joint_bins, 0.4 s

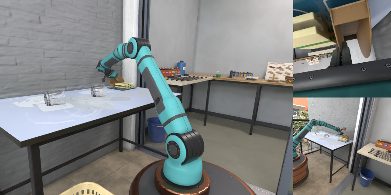R joints 23 37 71 -59 63 94, 912 -550 826, -4 -82 -57, 100 -4 0, 2. Base. Camera -153 742 1015, 49 -85 -20, -86 -50 4

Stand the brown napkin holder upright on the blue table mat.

128 129 131 125 127 132 37 128 128 128
